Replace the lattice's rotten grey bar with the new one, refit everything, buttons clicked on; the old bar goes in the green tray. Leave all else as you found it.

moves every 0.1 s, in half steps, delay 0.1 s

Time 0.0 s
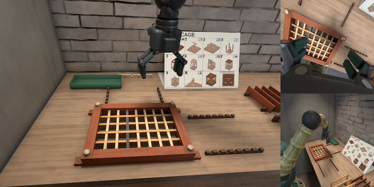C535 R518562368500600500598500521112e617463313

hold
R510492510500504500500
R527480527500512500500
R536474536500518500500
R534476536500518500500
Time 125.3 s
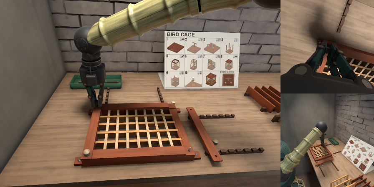C535 R459596374500600500600500508013e567493342

R500518500
R500520498
R500520500
R500516500
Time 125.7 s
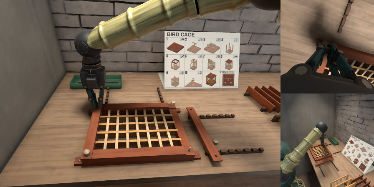C535 R459599374500600500600500508013e566494343

hold
hold
R500508500e502508506
R500502500e504506504
R500498500
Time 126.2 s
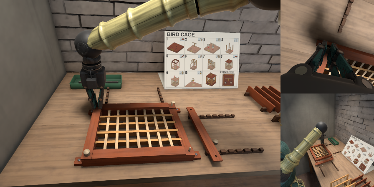C535 R459599374500600500600500508013e566495343

R500496500
hold
hold
R500494500500500500519
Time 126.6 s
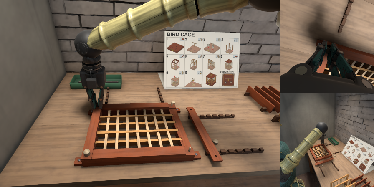C535 R459599374500600500600500508013e566495343

hold
hold
hold
hold
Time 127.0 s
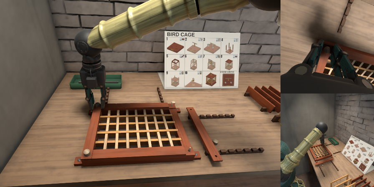C535 R459598374500600500600500508032e566494343

hold
hold
R500486500
R502470498500500500512
R516466495
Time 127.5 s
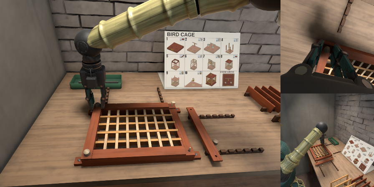C535 R459597374500600499600500508032e566494342

R538472492e540480494
R567484489e564476497
R589494482e580472494
R599500480e589472490
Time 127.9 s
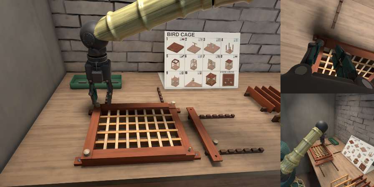C535 R470592372500600500600500508044e580487340

R601500478e591476488
R601500480e593478486
R603500479e591480484
R603498479e593482482
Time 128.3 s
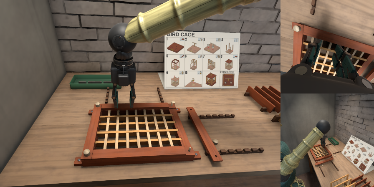C535 R489592368500600500600500508044e595483338

R603500479e593486480
R603500481e593490476
R603500481e593494472
R601500480e595498470
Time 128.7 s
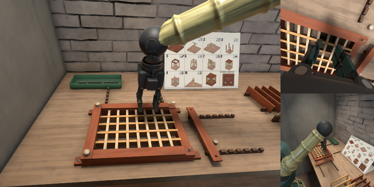C535 R515592363499600500600501508044e621480332

R601500478e595502468
R603500481e598504464
R603498481e598508460
R599500480e596512458
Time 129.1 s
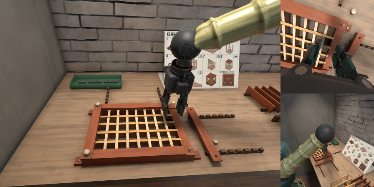C535 R537592358499600500600501508044e643481324

R595506480e590516460
R577518485e569518471
R555532488e543518488
R530540495
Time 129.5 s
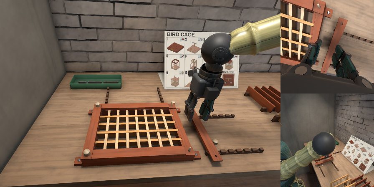C535 R556594355499600500600501508044e659485317

R512540499
R504526500
hold
hold
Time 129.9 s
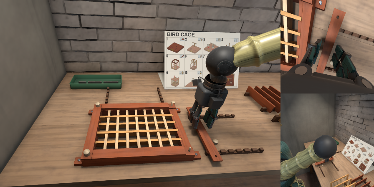C535 R559601354500600500600500508044e659486319

hold
hold
R500502500
R500506500
R500516500
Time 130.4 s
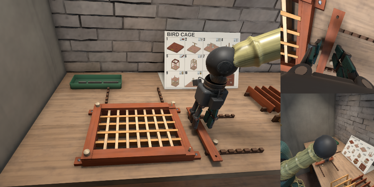C535 R559601354500600500600500508044e659486319

R500522500
R500514498
hold
hold
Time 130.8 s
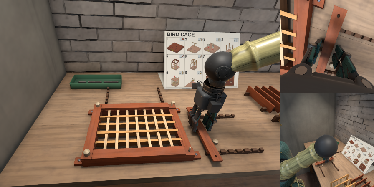C535 R559605354500600500600500508044e658487320

R498500500500500500460
R498500500500500500460
R500500500500500500460e506506502
R500500500500500500471
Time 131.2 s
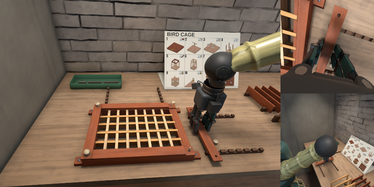C535 R559605354500600500600500508029e658487320

hold
hold
hold
hold
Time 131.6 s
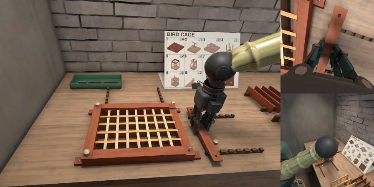C535 R559605354500600500600500508029e658487321

hold
R500494500
R496484500
R480458503
R458438506e478478493
R427452511e445476516
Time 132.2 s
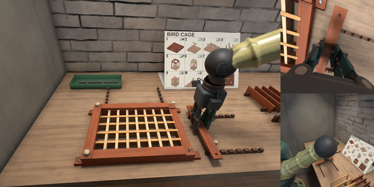C535 R556598355500600500600500508029e656484319

R409482514500500500500e416478534
R423510513e424490537
R452520506
R480516503
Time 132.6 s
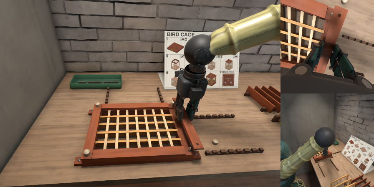C535 R540596357501600500600499508029e640481326

R494506502
hold
hold
hold
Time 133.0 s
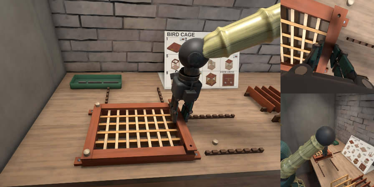C535 R538597357500600500600500508029e640482326

hold
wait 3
R498502500
R498508500
R500512500
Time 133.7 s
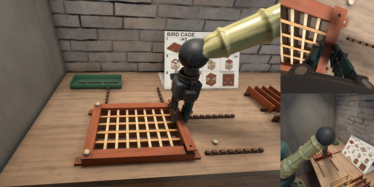C535 R538598357500600500600500508029e639482327

R502510500
R502510500
R500514500
R500518500
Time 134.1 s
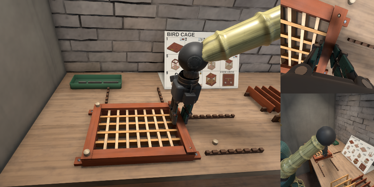C535 R539600358500600500600500508029e639482327

hold
R500502498
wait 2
R500502500500500500514
hold
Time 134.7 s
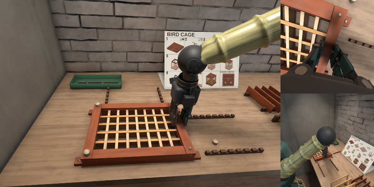C535 R539602358500600500600500508029e638482328

hold
hold
hold
hold
R500484500e508500496
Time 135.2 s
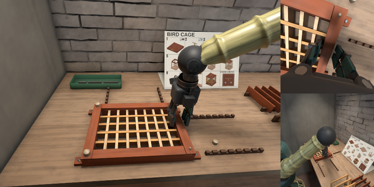C535 R539602358500600500600500508044e638483328

R502468498500500500488e517496489
R517466489e527492477
R535474478e541494470
R560484463e566500459
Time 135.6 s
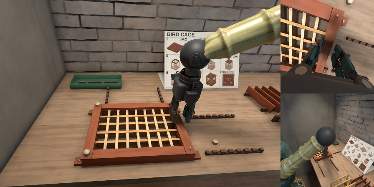C535 R540597357500600500600500508032e642482325

R580494451e584506452
R588500446e595514444
R588502448e593520442
R574514455e576524455
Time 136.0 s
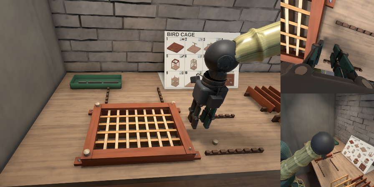C535 R556595347499600500600501508032e659483315

R556528464e551522474
R533542479e522518497
R516542491e501512512
R504526498e493504512
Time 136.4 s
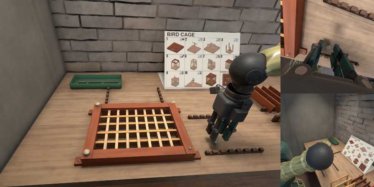C535 R569602339500600500600500508032e672489309

R500508498e496500504
Re498500502
hold
hold
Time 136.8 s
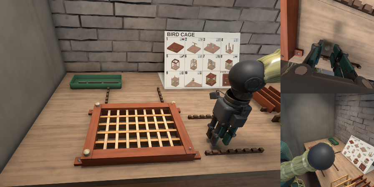C535 R570604339500600500600500508032e671489310

hold
hold
R500504502
R500510502
R500520500
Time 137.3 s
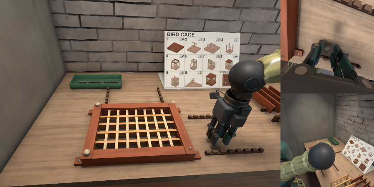C535 R570604339500600500600500508032e671489310

R500526500
R498518500
hold
hold
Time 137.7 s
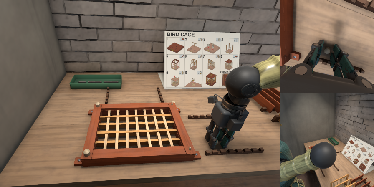C535 R570609339500600500600500508032e669489313

R500500500500500500468
hold
hold
hold
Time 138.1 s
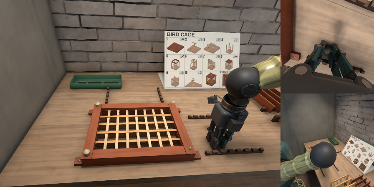C535 R570609339500600500600500508013e669489313

hold
hold
R500494500
R498486500
R494462496e509494482
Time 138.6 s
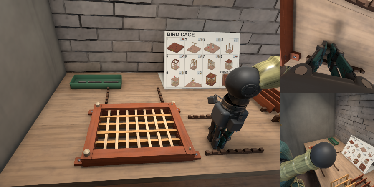C535 R570609339500600500600500508013e670489312

R486438491e507486474
R465432482e483470481
R441444471e454458494
R424468463e429454511
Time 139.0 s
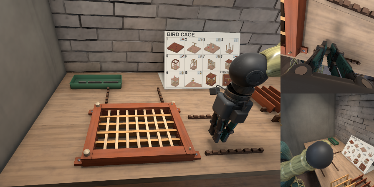C535 R564596337500600500600500508013e666483308

R416486458e415456520
R418496458e413462524
R428502463e421470521
R449512474e441484519
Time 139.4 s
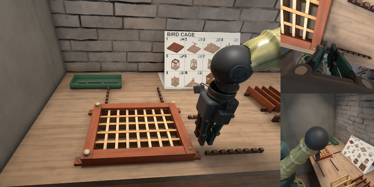C535 R547593328501600500600499508013e647473312

R471522485e461496518
R486516493e481502513
R496506498e496502506
hold
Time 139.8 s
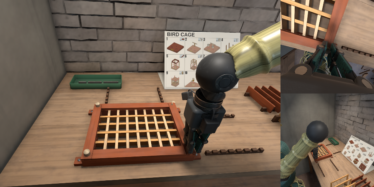C535 R541596325500600500600500508013e642472315

hold
hold
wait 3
R498500500
R498504498502500500500
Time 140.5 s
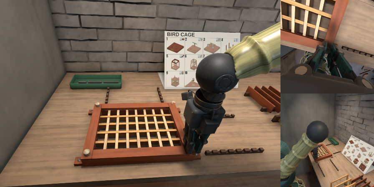C535 R541596325500600500600500508013e642473315

R498512498
R498518500
R500520502
R500520500
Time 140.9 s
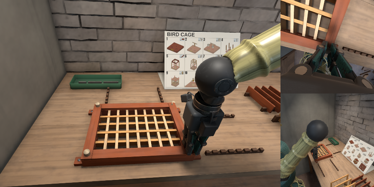C535 R541599325500600501600500508013e639472316

R500514498e494506510
Re496508510
hold
hold
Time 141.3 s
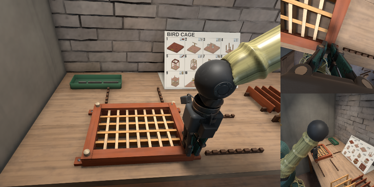C535 R541599325500600501600500508013e640472316

R500508500
R500502500
R500498500
R500496500
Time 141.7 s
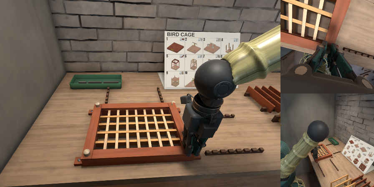C535 R541599325500600500600500508013e640473316

hold
R500494500
hold
hold
R500494500500500498519
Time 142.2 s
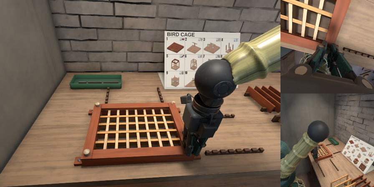C535 R541599325500600500600500509013e640473316

hold
hold
hold
hold
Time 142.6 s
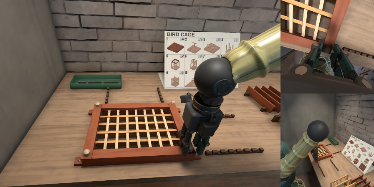C535 R541598325501600500600499508032e640472316

hold
R500498498
R500494502
R499480518
R498472538
R499480568e517520513
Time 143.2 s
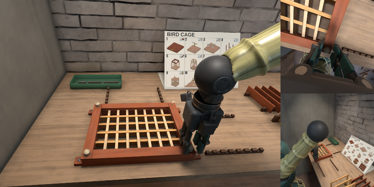C535 R541596326501600500600499508032e641472315

R502494592e513530529
R501502606e504532534
R501500610e499528534
R501500610e495526534
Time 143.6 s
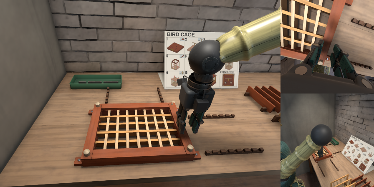C535 R541594348501600499600500509032e644480322

R499500610e491526534
R501500610e489528534
R501500610e485526533
R501500608e480526535
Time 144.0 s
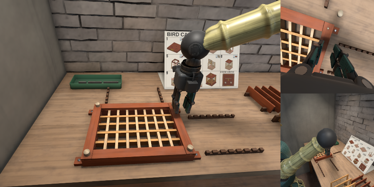C535 R542594372501600499600500508032e641486330

R499504604e478528535
R500518582e481526531
R500534556e481524529
R499546528e485520523
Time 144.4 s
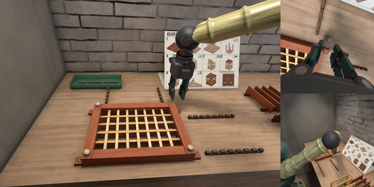C535 R542596392501600499600499508032e637492337

R498548510e489516516
R498530500
hold
R500498498
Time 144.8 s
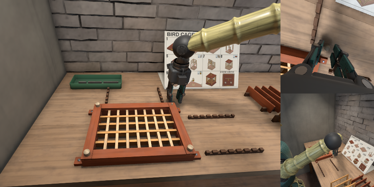C535 R542604394501600500600499508032e636495339

hold
hold
hold
hold
R500502500
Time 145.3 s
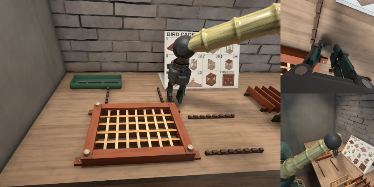C535 R542604394501600500600499508032e636495339

R500508500
R500520500
R500528500
R498520500
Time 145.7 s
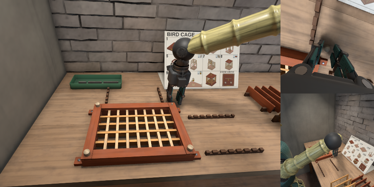C535 R542608394501600500600499508032e635496341

hold
hold
R500498500500500500468
R500500500
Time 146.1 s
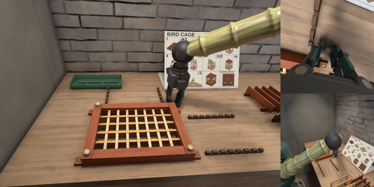C535 R542609394501600500600499508030e635496341

hold
hold
hold
hold
R500484500
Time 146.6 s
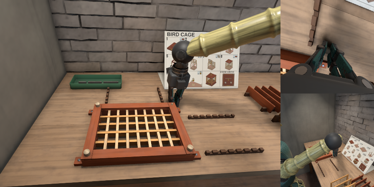C535 R542609394501600500600499508013e635496341

R500468500e510492490
R500452498e515488487
R498446496e511482482
R493442484e507476478
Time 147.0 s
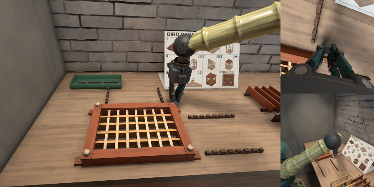C535 R542601394500600500600500508013e636494339

R485448467
R480470449
R477492441
R482512451e496492496
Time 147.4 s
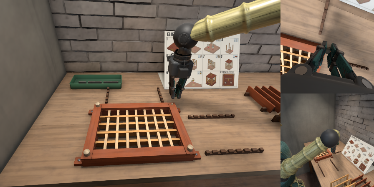C535 R538593384501600501600499508013e636487333

R489520471
R495516488
hold
hold
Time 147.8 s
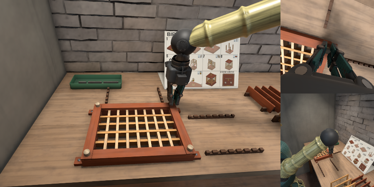C535 R537596380501600500600499508013e635487334

R500500500
hold
hold
hold
hold
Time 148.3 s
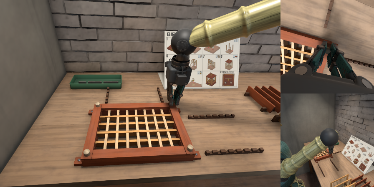C535 R537596380501600500600499508013e635487334

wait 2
R500502500
R500504500
R498510500
R498518500
R500522500
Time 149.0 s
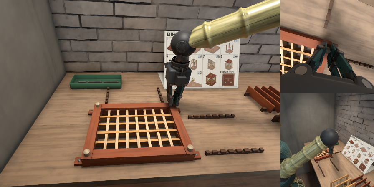C535 R536598380501600500600499508013e635488335

R500520500
R500514500
R500514500
hold
hold
